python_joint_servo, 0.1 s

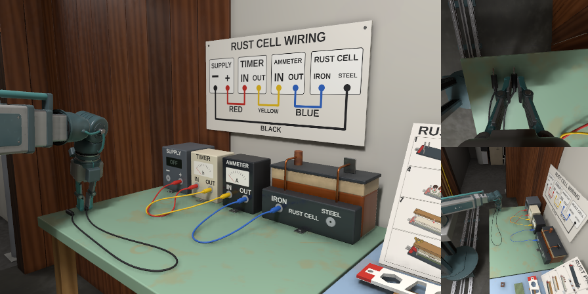R joints -21 85 32 32 14 -79 -68, 537 250 823, 1 26 -97, 100 -3 0, 11. Torso joints 597. Camera 103 -687 1141, 71 68 -16, 69 -72 0
arm.servo_j([-0.374, 1.485, 0.032, 0.032, 0.246, -1.385, -1.195])
arm.gripper.move(0.011)
torso.move(0.597)

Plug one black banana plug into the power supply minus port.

arm.servo_j([-0.371, 1.532, 0.034, 0.034, 0.227, -1.397, -1.043])
arm.gripper.move(0.000)
